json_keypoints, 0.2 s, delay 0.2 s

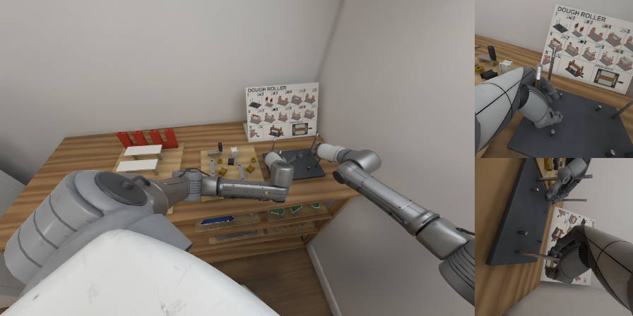R 819 61 109, 78 12 -62, -14 99 0, 17, tips 16 34 134, 25 67 135, 6 67 135, -11 67 131. L 701 206 67, 69 -19 -70, -27 -96 0, 26, tips 15 -29 135, 25 -72 135, 6 -72 135, -11 -72 131. Base. Head 36 47. Camera 122 48 691, 55 40 -73, 59 -81 0
{"right": {"points": [725.6, 47.1, 182.5, 821.7, 42.8, 108.5, 816.4, 79.2, 108.6], "thumb": [15.8, 34.1, 134.3], "index": [25.0, 67.2, 135.4], "middle": [6.3, 66.8, 135.4], "ring": [-11.2, 67.3, 131.4]}, "left": {"points": [618.4, 228.7, 151.4, 694.5, 183.6, 67.2, 706.8, 227.9, 67.2], "thumb": [15.0, -29.4, 134.6], "index": [24.5, -71.6, 135.2], "middle": [6.3, -71.7, 135.1], "ring": [-11.2, -72.2, 131.3]}, "base": [0.0, 0.0, 0.000], "head": [0.630, 0.819]}

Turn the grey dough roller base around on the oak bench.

{"right": {"points": [718.1, 45.7, 182.3, 813.2, 48.2, 108.2, 809.9, 70.9, 108.3], "thumb": [17.2, 40.6, 134.3], "index": [25.0, 59.1, 135.5], "middle": [6.3, 58.6, 135.5], "ring": [-11.1, 59.1, 131.5]}, "left": {"points": [623.0, 230.5, 151.9, 699.0, 185.1, 67.6, 711.4, 229.2, 67.6], "thumb": [15.3, -29.7, 134.1], "index": [25.0, -71.1, 134.9], "middle": [6.3, -71.8, 135.2]}, "head": [0.628, 0.819]}
